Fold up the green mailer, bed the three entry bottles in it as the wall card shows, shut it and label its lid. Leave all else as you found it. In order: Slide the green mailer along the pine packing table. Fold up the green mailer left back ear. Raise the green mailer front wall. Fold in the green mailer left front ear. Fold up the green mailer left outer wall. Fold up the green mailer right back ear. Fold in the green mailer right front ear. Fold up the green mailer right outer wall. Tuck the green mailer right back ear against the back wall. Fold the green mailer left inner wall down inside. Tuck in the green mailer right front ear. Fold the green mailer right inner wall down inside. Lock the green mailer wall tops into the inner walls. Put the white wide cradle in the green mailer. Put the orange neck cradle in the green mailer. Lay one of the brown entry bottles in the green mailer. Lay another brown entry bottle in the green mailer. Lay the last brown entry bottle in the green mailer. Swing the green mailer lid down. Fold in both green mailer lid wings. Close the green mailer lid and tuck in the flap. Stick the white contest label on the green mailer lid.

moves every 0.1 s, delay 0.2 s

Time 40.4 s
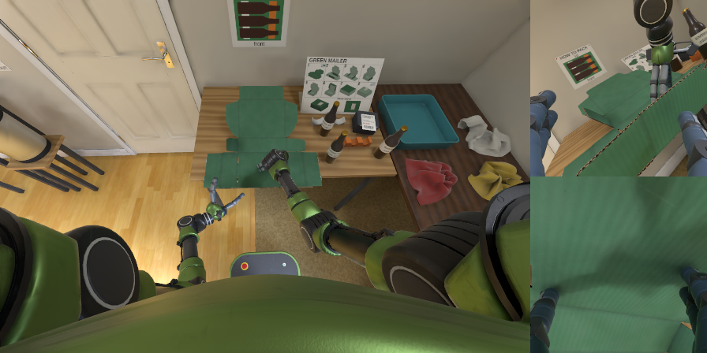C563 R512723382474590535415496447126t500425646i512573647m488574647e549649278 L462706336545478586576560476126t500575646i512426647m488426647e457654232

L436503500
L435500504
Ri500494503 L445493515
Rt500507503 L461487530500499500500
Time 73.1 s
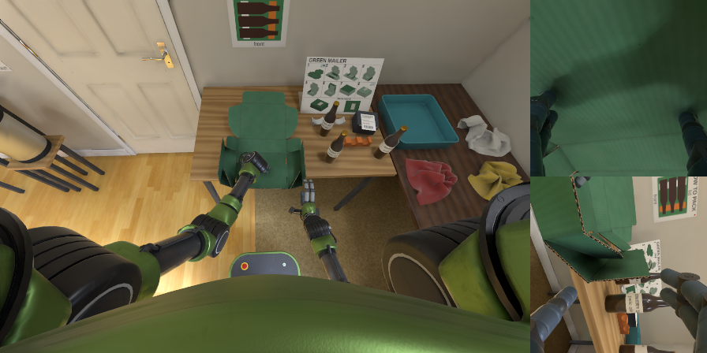C563 R549701337495516599496401516106t500438646i512561647m488561647e567645206 L490723379523590536412504547126t500575646i512427647m488426647e465648275

R507494534495473476500t500497499i500504499 Li500512504
R504497539494472478500m500501500
R502499543494471479500
R500500545494470480500 Lt500493502
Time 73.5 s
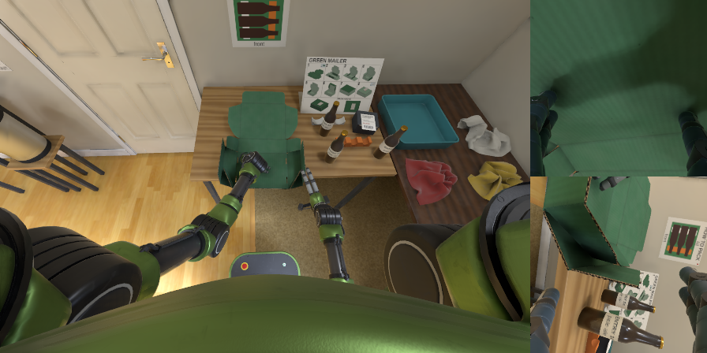C563 R551698346473527592463408515126t500425646i512573647m488574646e560649216 L490723379523590536412504547126t500575646i512427647m488426647e465648275

R499501546494469482500
R499502547494468483500
R498502548494468484500
R497503548494467485500 Lt500494503i500512504
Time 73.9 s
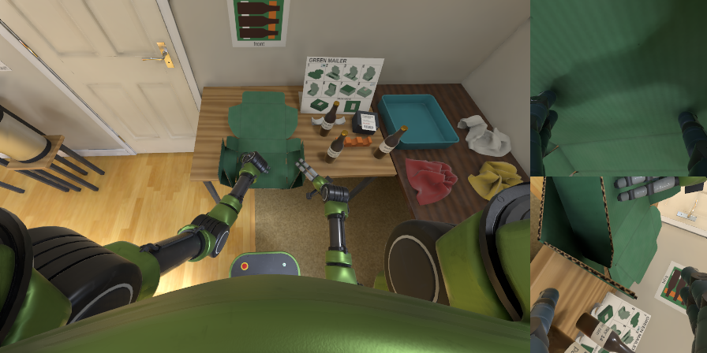C563 R550698360451541577440420504126t500425645i512574646m488574647e560654236 L490723379523590536412504547126t500575645i512426647m488426647e465648274

R496503547494467486500
R495504546494467487500
R494505544494467487500
R493505542494466488500 Lt500494502
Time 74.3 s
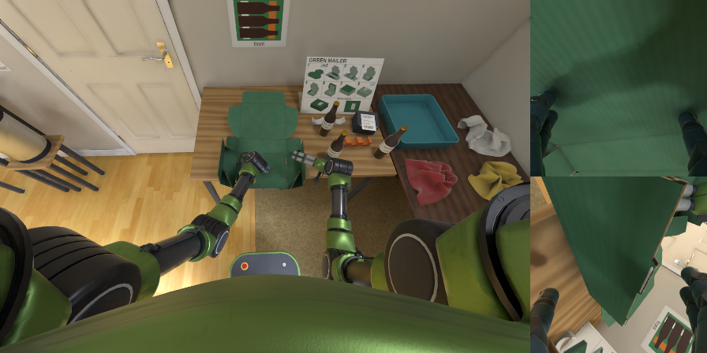C563 R548699375434555552429431483126t500425645i512574646m488574647e564654262 L490723379523590536412503547126t500575646i512426647m488426647e465648274

R492506539493466489500
R493507535494466490500
R494508530494465492500
R498510524495465493500 Lt500495502
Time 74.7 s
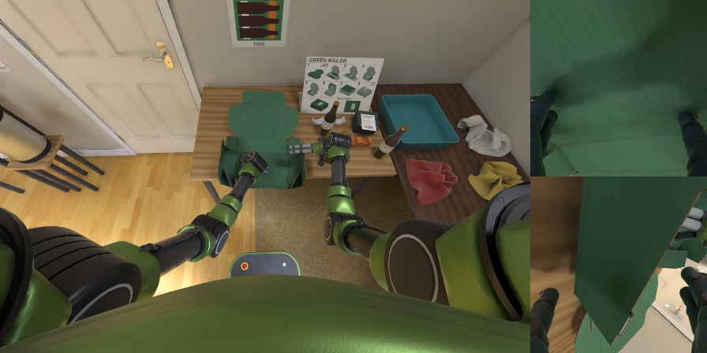C563 R545701388428567520432439460126t500425645i512574646m488574647e567645288 L490723378523590536412503547126t500575646i512426647m488426647e465648274

R500509517495466495500
R498500508495474499500
R493488500496483503500
R484477493497492506500 Li500511503
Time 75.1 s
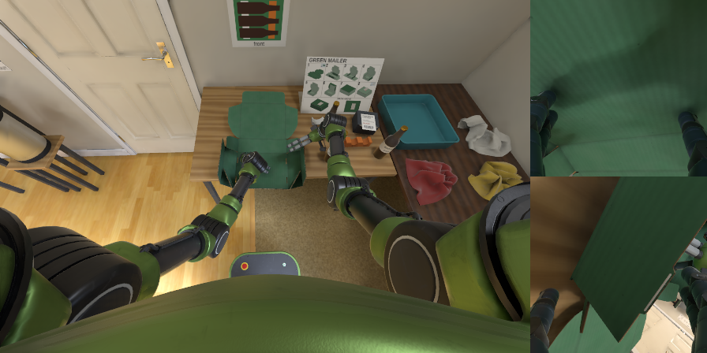C564 R544703395432572488448440439126t500425645i512574646m488574647e568630310 L490723378523590536412503547126t500575646i512426647m488426647e465648274

R475471490499498509500
R465474490499502511500
R456481491500504513500 Lt500495502
R451494492499504514500 Li500511504
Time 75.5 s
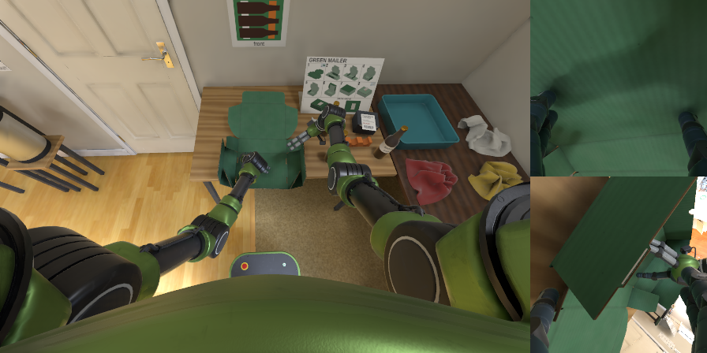C564 R538695393429567479458435436126t500425645i512574646m488574647e567632308 L490723378523590536412503547126t500575646i512426646m488426647e465648274

R450507493500504514500
R452519496500503511500
R458528499500502507500
R467530503500501504500 Lt500496502
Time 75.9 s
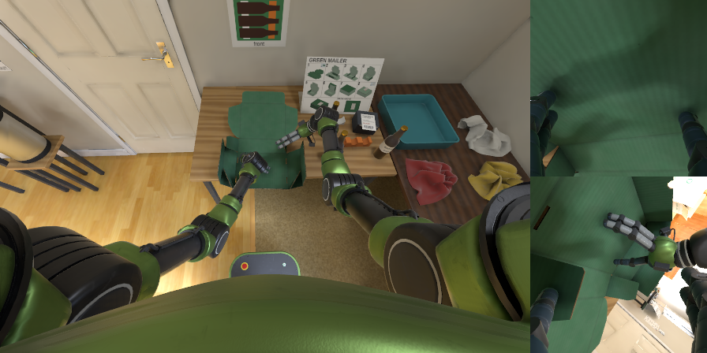C564 R519693390418554483466429438126t500424645i512574646m488574647e562636304 L490723378523590536412503547126t500575646i512426647m488426647e465648274

R478527506
R489519505
Rt500501501 Li500510504
hold
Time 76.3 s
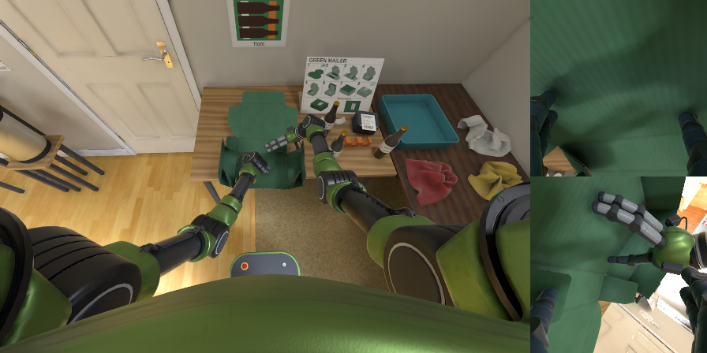C564 R510701391416551483468428438126t500425645i512574646m488574647e559632309 L490723378523590536412503547126t500575646i512427647m488426647e465648274

R502500501
R510489498 Lt500496501
R521477496500500499500
R532471497500499497500
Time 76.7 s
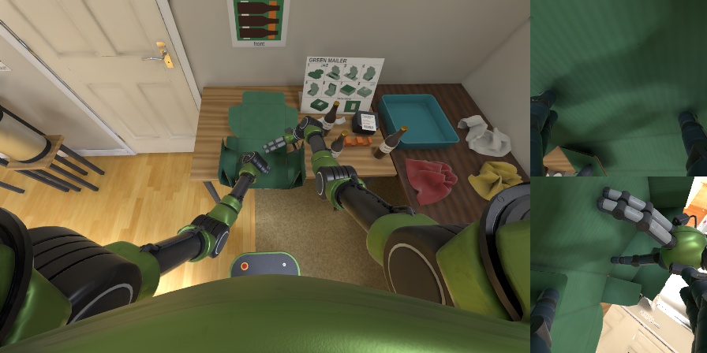C564 R510702391416552483468428438126t500426646i512574646m488574647e559632309 L490723378523590536412504547126t500575646i512427647m488426647e465648274

R540473499499498495500t500499499 Li500510503
R545481504499497493500
R548490507499497491500
R548502508500496489500 Lt500496502
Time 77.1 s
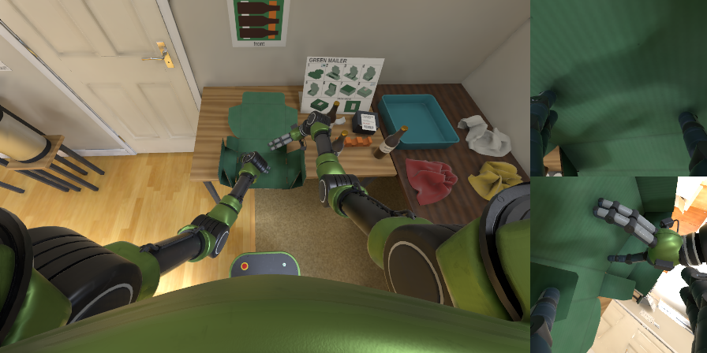C563 R520693390418555483466429438126t500426646i512574646m488574647e563635305 L490723378523590536412504547126t500575645i512427647m488426647e465648274

R545511507500496489500 Li500509503
R532511505500497492500
hold
R506504502
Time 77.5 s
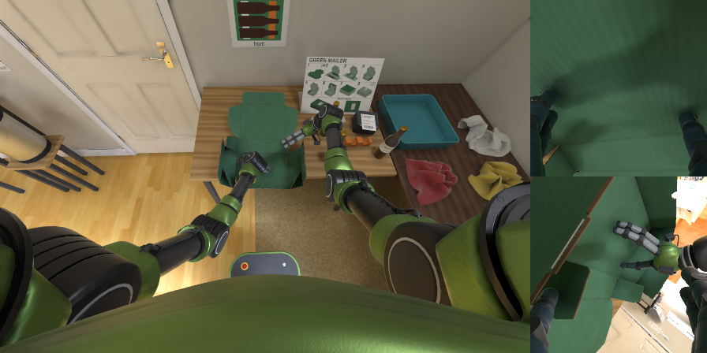C564 R535693392426564479460434436126t500425645i512574646m488574647e567632309 L490723378523590536412504547126t500575645i512427647m488426647e465648274

hold
hold
hold
R503500509499507492500t500509500i500491500m500491500
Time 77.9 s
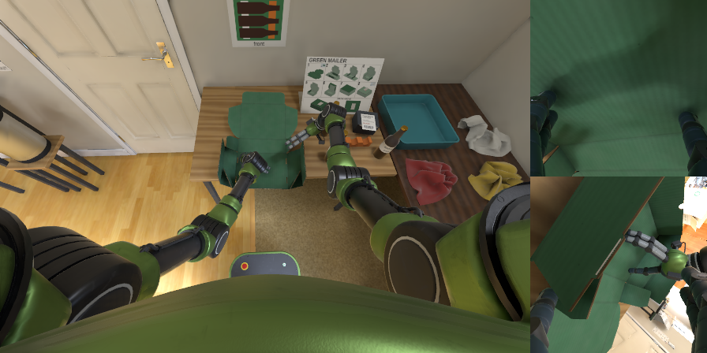C564 R538694393428566479459435436126t500425645i512574646m488574647e567631309 L490723378523590536412504547126t500575646i512426647m488426647e465648274

R506498518499514485500t500512500i500488500m500488500 Li500508503
R507496523499520479500t500512500i500488500m500489500 Lt500497502
R507495523499522477500t500511500i500489500m500490500
R505495521500522477500t500511500i500489500m500490500 Lt500497501
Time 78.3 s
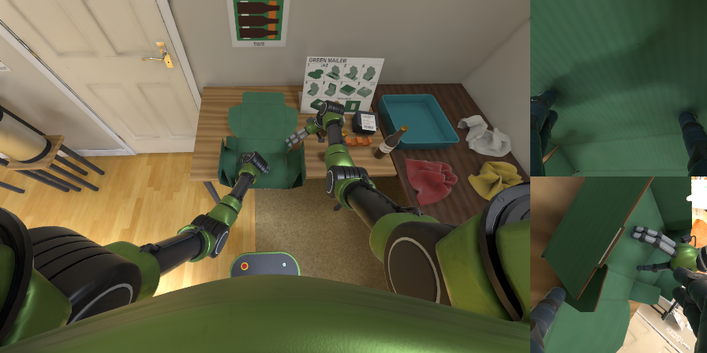C564 R539693397435575486444440443109t500436646i512562647m488563647e565631309 L490723378523590536412503547126t500575646i512426647m488426647e465648274

R504495518501523478500t500511500i500489500m500490500
R501497514503523478500t500511500i500489500m500490500
R498499510504523479500t500511500i500488500m500490500
R494502505505524479500t500511500i500488500m500489500
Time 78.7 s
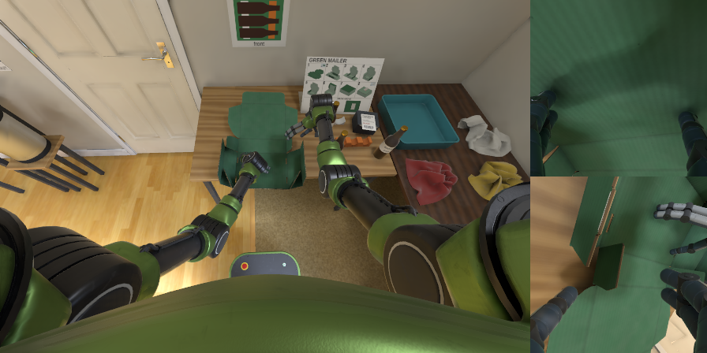C564 R541691404454589502418459461083t500450646i512549647m488551647e559631310 L490723378523590536412503547126t500575646i512426647m488426647e465648274

R492505500506524480500t500511500i500488500m500489500
R490510495507524480500t500512500i500488500m500489500
R490513492508522482500t500512500i500488500m500488500
R492511493507516487500t500512500i500488500m500488500
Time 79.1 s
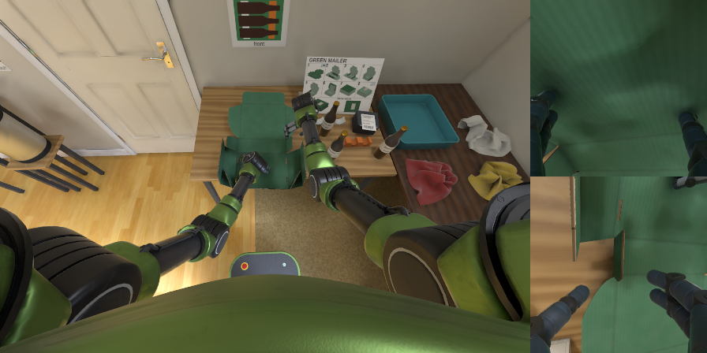C564 R539693404483597519402485487052t500465646i512533647m488536647e552632307 L490723378523590536412503547126t500575646i512426647m488426647e465648274

Rt500506500i500495500m500487500 Lt500498501
R500504499t500506500i500494500m500494500 Li500508502
Rt500502499i500499499m500499499
Rt500508498i500494499m500496499 Li500507502
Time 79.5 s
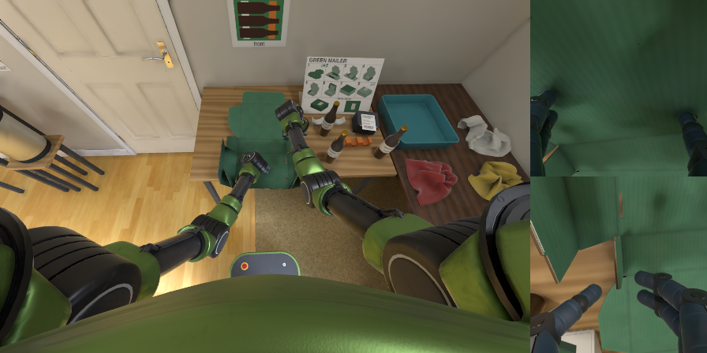C564 R537695403493596526400494497032t500475646i512524647m488524647e548634305 L491723378523590536412504547126t500575645i512427647m488426647e465648274

R501501500t500501500i500499500m500498500
R500508502t500506499i500495499m500494499 Li500507503
R500522506t500498501i500501500m500499500
R500533509 Li500507503
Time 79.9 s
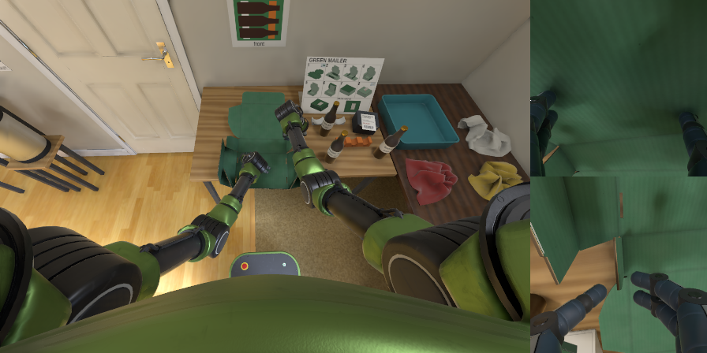C564 R537695403493596525400494497026t500479645i512521646m488522647e548634305 L491723378523590536412503547126t500575646i512427646m488426647e465648274

R500537510i500502501
R500529507
R500518504
Li500507503
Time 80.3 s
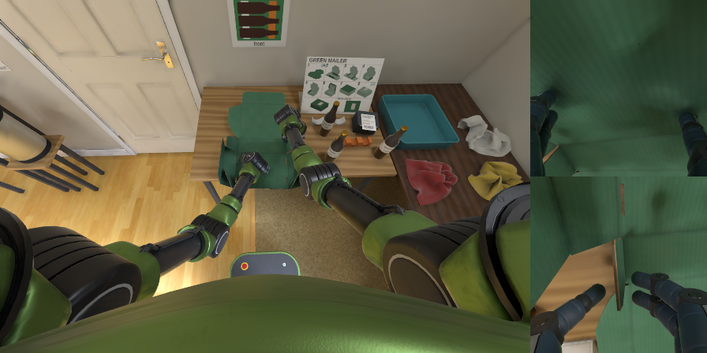C564 R537706406493597525400494497028t500477646i512522647m488521646e546628311 L491723378523590536412503547126t500575646i512426647m488426647e465648274

hold
Li500506503
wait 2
Li500506502
R502501499
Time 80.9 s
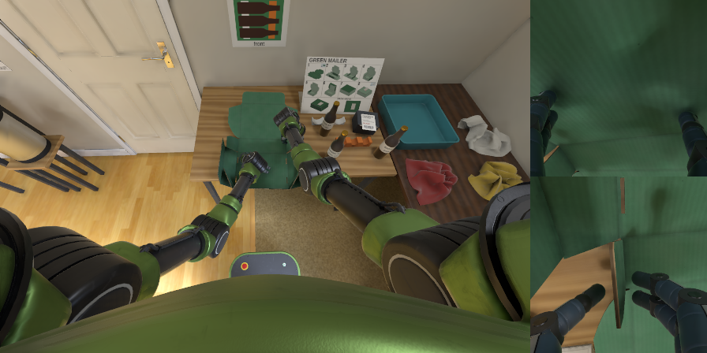C564 R537708407493596525400494497028t500477646i512522647m488521646e546627312 L491723378523590536412504547126t500575646i512426647m488426647e465648274

R502500498
hold
Li500506502
Lt500498500
Li500506501
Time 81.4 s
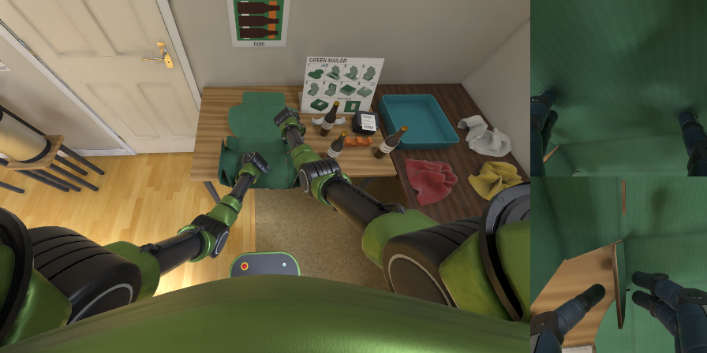C564 R537707406493596525400494497028t500477646i512522647m488521646e546628312 L491723378523590536412504547126t500575646i512426647m488426647e465648274

hold
Rt500505500i500495500m500496500 Lt500498501
Li500506502
Rt500505500i500494500m500495500
Rt500505500i500494500m500495500
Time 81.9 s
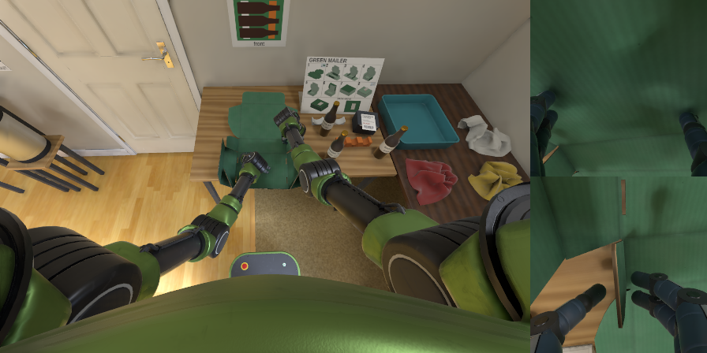C564 R537707406493596525400494497022t500480646i512519647m488519646e546628311 L491723378523590536412503547126t500575645i512426646m488426647e465648274

Rt500505500i500494500m500495500 Li500505503
Rt500505500i500494500m500495500
Rt500506500i500494500m500495500 Lt500498502
Rt500505500i500494500m500495500
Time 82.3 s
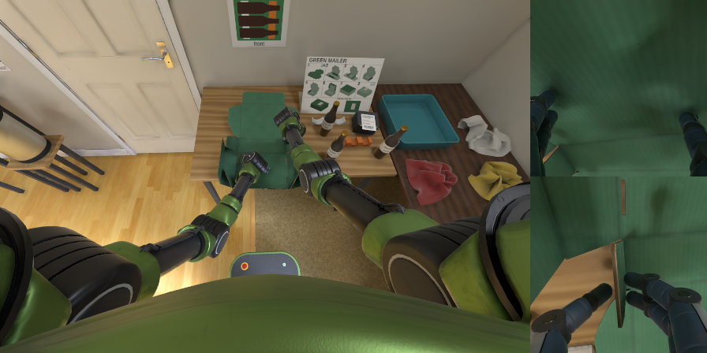C564 R537707406493596525400494497010t500486646i512513647m488513647e546628311 L491723378523590536412504547126t500575645i512426647m488426647e465648274

Rt500506500i500494500m500495500
Rt500505500i500495500m500495500
Rt500500499i500499499m500495500
Rt500505497i500494497m500497498 Lt500499500
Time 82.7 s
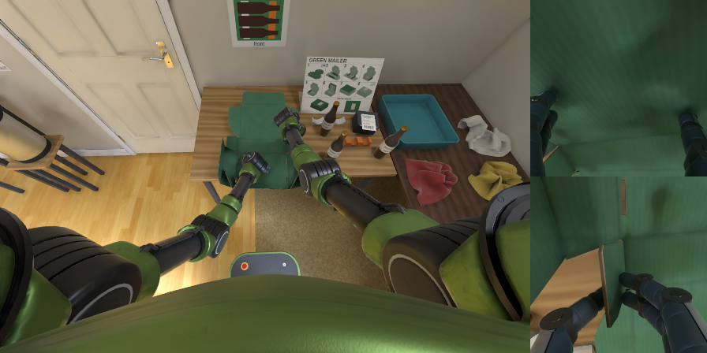C564 R537707406493596525400494497001t500491646i512508648m488509647e546628312 L491723378523590536412503547126t500575646i512426647m488426647e465648274

Rt500511495i500491496m500494497
Rt500515493i500489495m500492495
R501501500
Ri500489495
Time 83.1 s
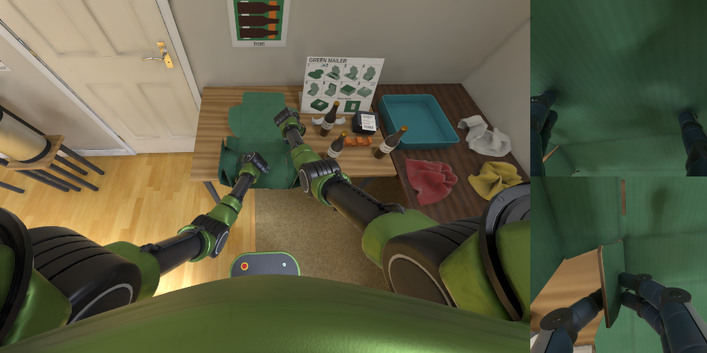C564 R537707406493596525400494497000t500492645i512507647m488507646e546628312 L491723378523590536412503547126t500575646i512426647m488426647e465648274

Lt500499500
R501500497497499499500
R499497492493497496500
R498496487488495494500
R498495484486494492500
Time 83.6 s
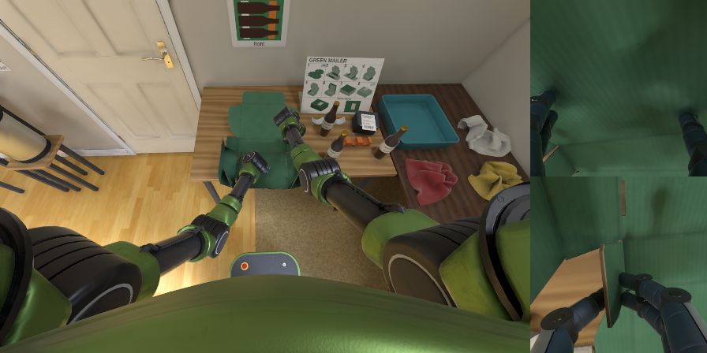C564 R537707405494597523400495496000t500492645i512507647m488507646e546627312 L491723378523590536412504547126t500575645i512426647m488426647e465648274

R499496485487495493500
R500498489
hold
Li500505501
